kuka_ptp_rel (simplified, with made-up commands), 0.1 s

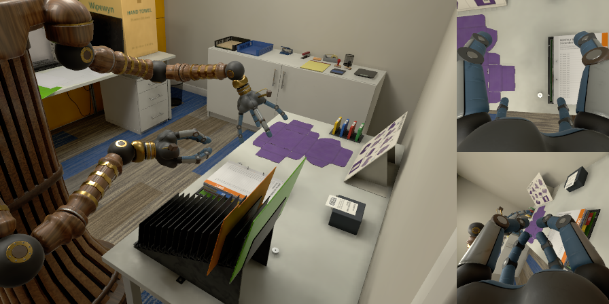R joints 27 57 -105 124 -23 -56 -91, 602 234 316, 72 69 -10, -21 9 -97, 28, tips 0 -24 179, 24 0 179, 0 24 179, -23 0 178. L joints 84 66 -79 101 62 -72 133, 721 608 238, 54 0 -84, 44 -86 28, 195, tips 0 110 179, 110 0 179, 0 -110 179, -110 0 179. Torso joints 349. Base. Camera 988 -654 896, -27 81 -53, 93 35 6

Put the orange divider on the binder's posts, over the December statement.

R: PTP_REL {A1 2.80, A2 3.33, A3 -0.33, A4 0.75, A5 0.53, A6 4.04, A7 -0.51}
R: GRIP(27.4)
